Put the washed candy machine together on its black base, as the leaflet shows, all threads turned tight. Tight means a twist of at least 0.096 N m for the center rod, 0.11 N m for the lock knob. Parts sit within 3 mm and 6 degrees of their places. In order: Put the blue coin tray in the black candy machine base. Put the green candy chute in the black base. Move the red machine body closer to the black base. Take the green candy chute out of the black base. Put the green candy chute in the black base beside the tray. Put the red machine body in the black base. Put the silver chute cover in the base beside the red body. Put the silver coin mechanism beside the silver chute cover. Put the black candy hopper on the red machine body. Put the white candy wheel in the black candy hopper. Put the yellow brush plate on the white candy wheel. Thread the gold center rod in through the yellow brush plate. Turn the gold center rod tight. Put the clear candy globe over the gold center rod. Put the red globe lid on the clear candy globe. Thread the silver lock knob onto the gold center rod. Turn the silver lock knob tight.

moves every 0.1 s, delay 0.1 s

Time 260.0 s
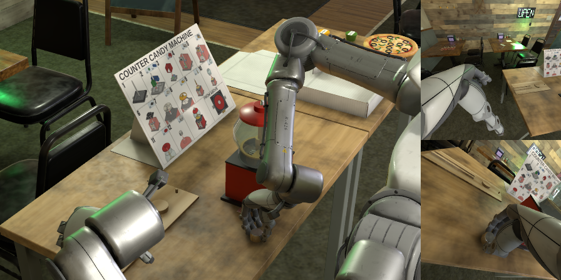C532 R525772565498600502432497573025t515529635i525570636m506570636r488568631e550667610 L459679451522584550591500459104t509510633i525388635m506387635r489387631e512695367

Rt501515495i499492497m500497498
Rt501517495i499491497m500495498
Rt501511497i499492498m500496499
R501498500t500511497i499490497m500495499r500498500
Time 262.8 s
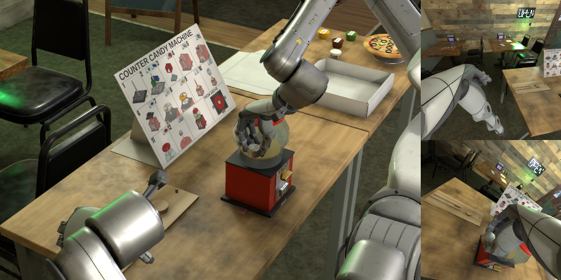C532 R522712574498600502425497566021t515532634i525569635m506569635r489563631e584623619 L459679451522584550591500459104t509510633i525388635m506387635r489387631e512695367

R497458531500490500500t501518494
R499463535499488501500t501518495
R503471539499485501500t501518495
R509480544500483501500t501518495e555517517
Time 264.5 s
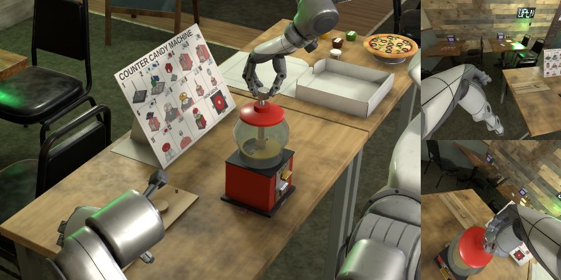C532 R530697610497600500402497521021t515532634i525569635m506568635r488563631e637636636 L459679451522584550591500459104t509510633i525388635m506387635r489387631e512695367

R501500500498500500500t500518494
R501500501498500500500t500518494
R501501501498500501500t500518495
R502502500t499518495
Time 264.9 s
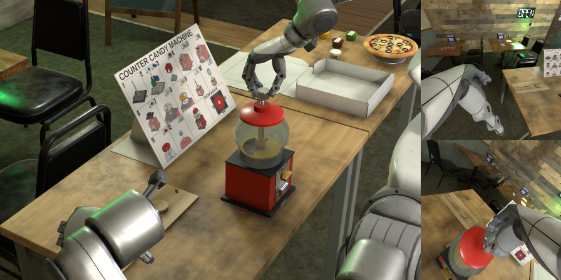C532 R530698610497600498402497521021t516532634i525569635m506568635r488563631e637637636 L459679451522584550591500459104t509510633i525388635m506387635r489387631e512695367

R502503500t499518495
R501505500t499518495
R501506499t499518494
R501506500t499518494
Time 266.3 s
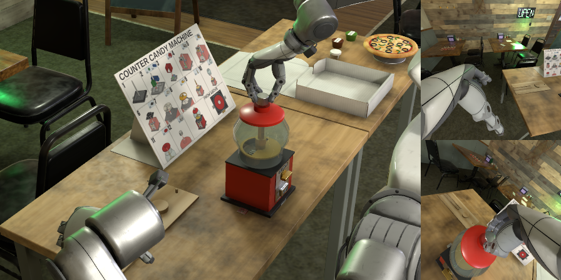C532 R529701610496600497403497524021t516532634i525569635m506568635r488563631e637638636 L459679451522584550591500459104t509510633i525388635m506387635r489387631e512695367

R502502499500542500500t498517495
R502502499500552500500t498517495
R501502499500556499500t498517495e437477488
R501502499501557499500t498517495
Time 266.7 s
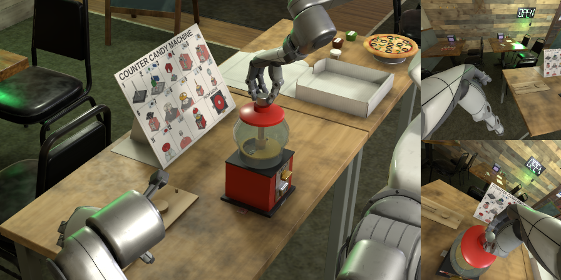C532 R529701610494600498430497572020t516532634i525569636m506568635r488563631e625630634 L459679451522584550591500459104t509510633i525388635m506387635r489387631e512695367

R501502499501558499500t498517495m500495499e431485480
R501502499501558498500t498517495
R501502499500557498500t498517495e444498480
R501503499500557498500t498517495e451492475
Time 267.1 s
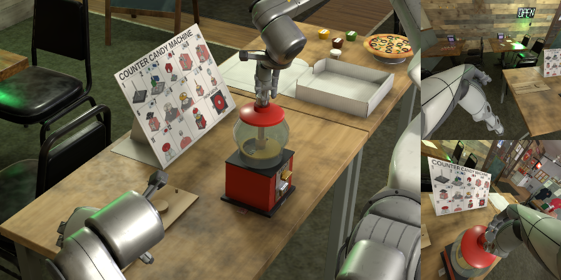C532 R529701610495600502508498600021t516532634i525569635m506568635r488563631e599624627 L459679451522584550591500459104t509510633i525388635m506387635r489387631e512695367

R501502500500557499500t498516495e459491475
R501502500500558499500t498516495m500496498
R501502500500558499500t498516495e476515497
R501502501499558500500t498516495i498488496
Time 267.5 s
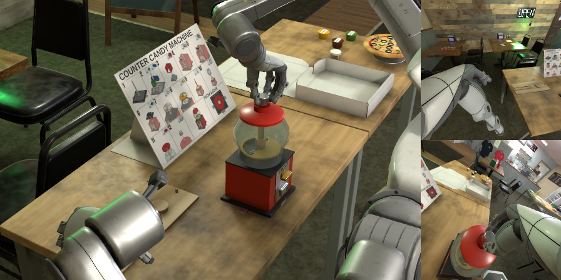C532 R529702609499600505580498560020t516532634i525569635m506568635r488563631e583622618 L459679451522584550591500459104t509510633i525388635m506387635r489387631e512695367

R501502501499558500500t498516495e493518508
R502502501499557500500t498517495i498487497
R501502501500557500500t498518495i499488497
R501502501499557500500t498518495
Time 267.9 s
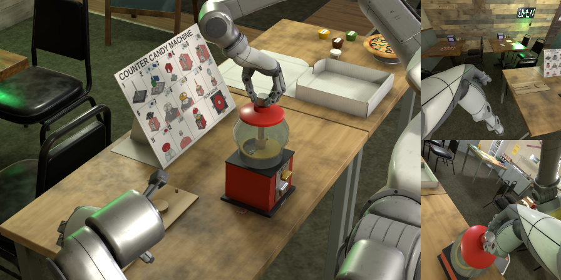C532 R529702610503600504598497479021t515531634i525569635m506568635r488563631e581629621 L459679451522584550591500459104t509510633i525388635m506387635r489387631e512695367

R502502501499558501500t498518495
R502502502499558501500t498518495
R503502502499558501500t498517495
R503502502499558501500t498517495
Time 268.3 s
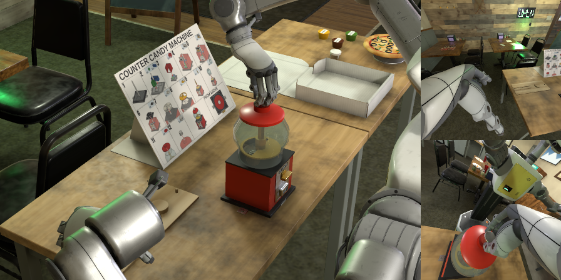C532 R529702610505600500539498408020t515531634i526568636m506568635r488563631e597633631 L459679451522584550591500459104t509510633i525388635m506387635r489387631e512695367

R503502502499558501500t498517495e556505514
R503502502499558501500t498517495
R504502502499557502500t498517495e558503506
R504502501499557502500t498517495e555503502
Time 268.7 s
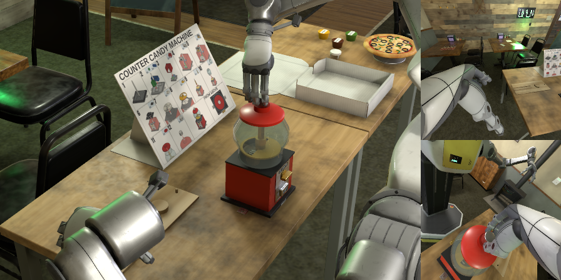C532 R529702610504600497466499406020t515531634i526568636m506568635r488563631e615633635 L459679451522584550591500459104t509510633i525388635m506387635r489387631e512696367

R504502501499557501500t498517495e546501498
R503502500499551501500t498517495e532492493
R503502500500537502500t498517495
R503501500500523502500t498517495
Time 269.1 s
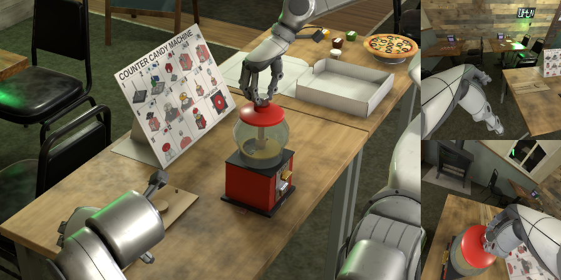C532 R529702610500600495409498459020t515532634i526569636m506568635r488563631e634631634 L459679451522584550591500459104t509510633i525388635m506387635r489387631e512695367

Rt498517495
Rt498517495
Rt498517495
Rt498517495
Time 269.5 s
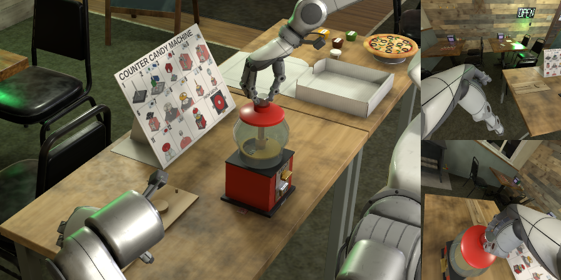C532 R529702610497600495402496479020t516532634i526569636m506568635r488563631e637628632 L459679451522584550591500459104t509510633i525388635m506387635r489387631e512695367

Rt498509498i498493498m500498500
R502502500t500501500i500499500m500499500
Rt500499500i500501500m500501500r500501500
hold
R502501500t500499500i500501500m500501500r500502500
Rm500501500r500502500
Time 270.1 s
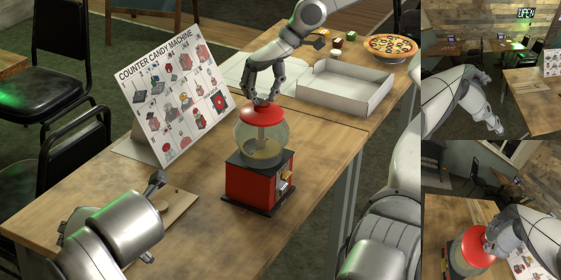C532 R529702610497600495402496479024t515530634i526571636m506570635r488564631e636628632 L459679451522584550591500459104t509510633i525388635m506387635r489387631e512695367

Rt499496500i500504500m500505500r500505500
Rt499495500i499507499m500507500r500509500
R501499500500501500500i499506499r500510500
Rt500499500i499502500m500502500r500508500
R501499500500496500500r500504500
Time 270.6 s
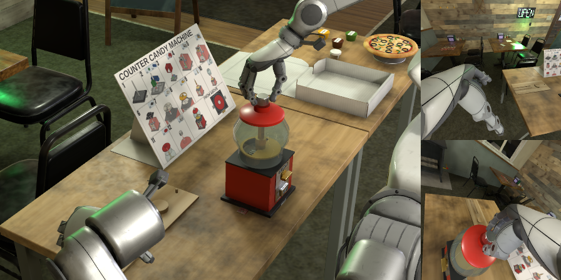C532 R529702610497600495402497479035t514525634i525577635m506576635r488573631e636628631 L459679451522584550591500459104t509510633i525388635m506387635r489387631e512695367

R501499500500487500500
R501499500500475500500
R501500501500460499500
R500500501500450500500
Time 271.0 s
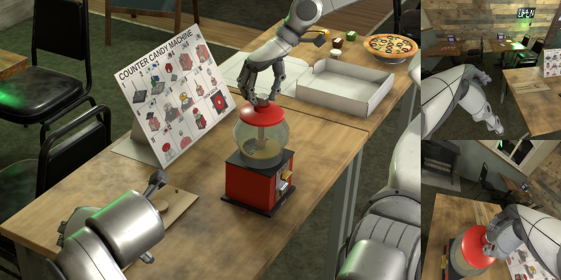C532 R529702610499600496408497461034t514526634i525576636m506576635r488577631e635632634 L459679451522584550591500459104t509510633i525388635m506387635r489387631e512695367

R499499500500446500500t500499500
R500498499500445500500
R500498498499445500500e443506499
R500498498500445499500
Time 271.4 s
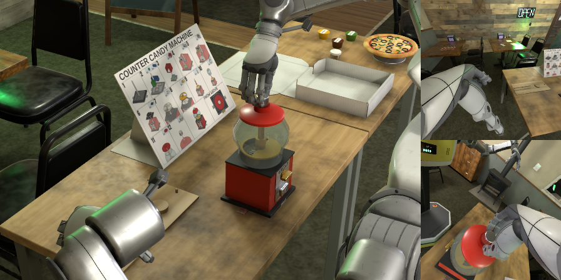C532 R529702610502600497462498407035t514525634i525576636m506576635r488577631e619639638 L459679451522584550591500459104t509510633i525388635m506387635r489387631e512695367

R500498498501445499500
R500499499501445499500
R500500499501445499500e450499483
R501499498502446499500
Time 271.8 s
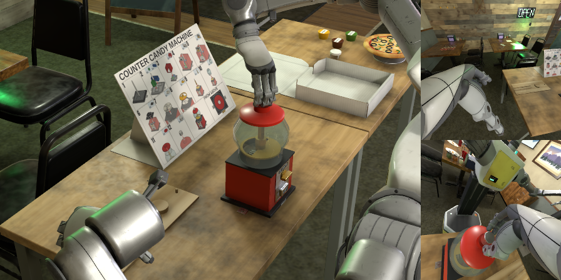C532 R529701610503600498542497409035t514525634i525576636m506576635r488577631e597641634 L459679451522584550591500459104t509510633i525388635m506387635r489387631e512695367

R502499498502446499500e463486478
R502499499502445499500e469473473
R502498499502444499500e477466470
R502498500502445499500e487470475
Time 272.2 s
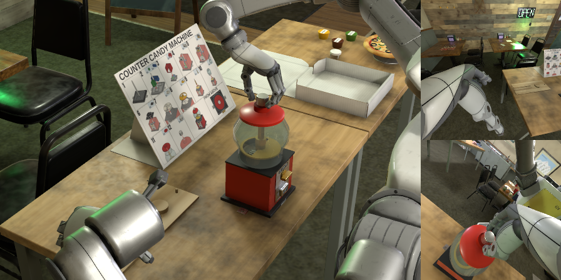C532 R529702609503600501595498468035t514525634i525576636m506576635r488577631e583634625 L459679451522584550591500459104t509510633i525388635m506387635r489387631e512695367

R503498500502445500500e496471479
R503498501502445500500e504471483
R503498501502445500500
R502498501501445501500e520484498
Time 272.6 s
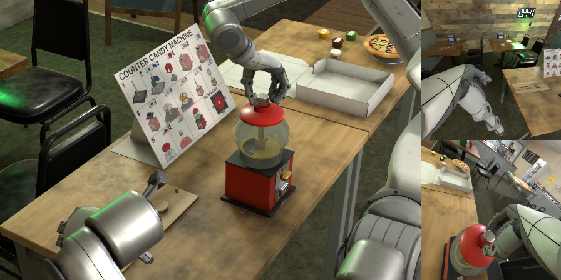C532 R529702609501600504588498547035t514525634i525576636m506576635r488577631e581622617 L459679451522584550591500459104t509510633i525388635m506387635r489387631e512695367

R502499502501445501500
R503498501501445501500
R502498501501445501500
R502498501501445501500
